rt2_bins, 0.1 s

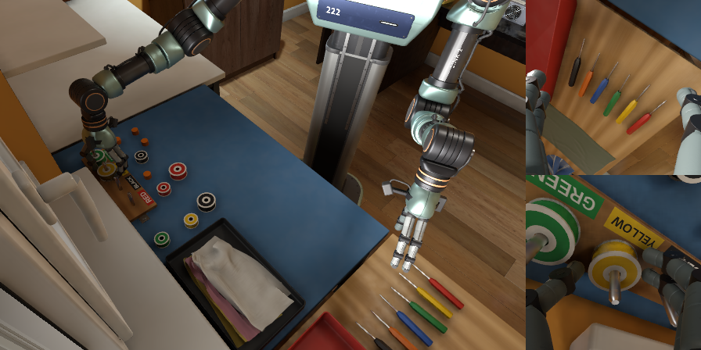R 536 -565 35, 17 2 -98, -16 99 0, 58, tips 0 -38 145, 12 37 146, -12 37 146. L 534 235 165, 40 0 -92, -92 0 -40, 126, tips 0 75 145, 12 -74 147, -12 -74 147. Base. Camera 1006 56 837, -61 -19 -77, -36 93 5

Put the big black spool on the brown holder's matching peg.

0 128 129 135 128 128 128 121 128 128 128 128 128 128 128 128 128 128 128 128 128 128 128 0 128 128 128 128 128 128 128 128 128 128 128 128
